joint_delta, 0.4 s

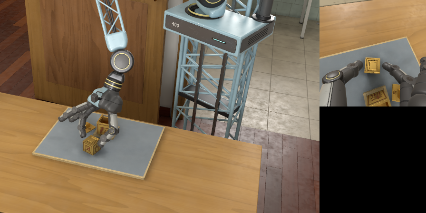R joints 34 57 38 127 34 -36 29, 694 -1 67, 53 2 -85, 10 -99 4, 54, tips 0 -40 176, 30 124 157, 0 38 178, -30 125 157. Torso joints 613. Camera 1535 868 1005, -68 -48 -55, -62 78 7

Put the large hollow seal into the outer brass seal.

R499517497495488490504501t500500501i500499500m500501500r500499500
